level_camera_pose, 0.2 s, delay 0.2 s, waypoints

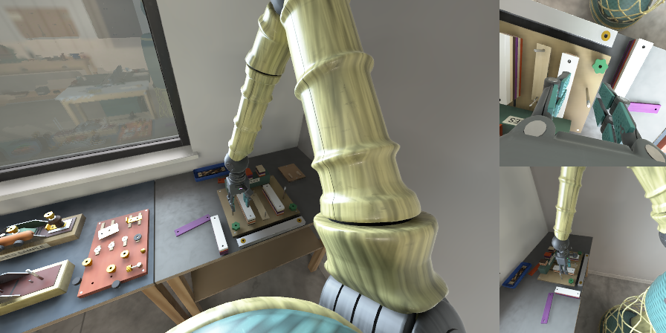R -46 636 526, 0 100 0, -93 1 -36, 52. Base. Camera 759, 0 63 77, 100 0 0
R489659382500600500407501464052 B500500500

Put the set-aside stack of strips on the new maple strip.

R470664366500600500407500464052 B501500500
